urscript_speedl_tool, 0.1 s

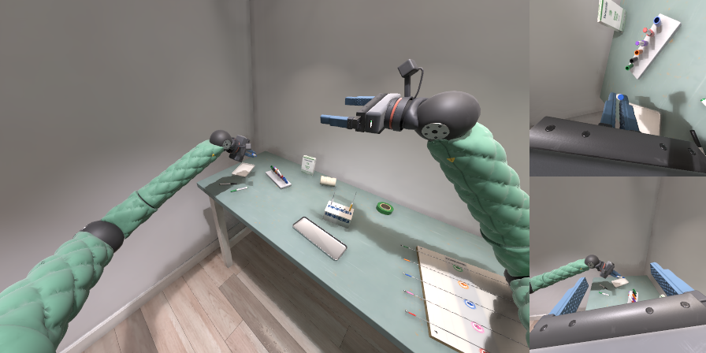R 196 111 491, -65 10 75, 71 -24 66, 110. L -64 395 800, 55 58 60, -37 81 -45, 8. Camera 554, 0 55 83, 100 0 0

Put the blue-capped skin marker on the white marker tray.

speedl(in_tool([0.000, 0.001, -0.001, 0.00, 0.00, 0.00]), a=5) # right
rq_move(0) # right
speedl(in_tool([-0.117, 0.055, 0.053, -0.20, -0.32, 1.62]), a=5) # left
rq_move(240) # left
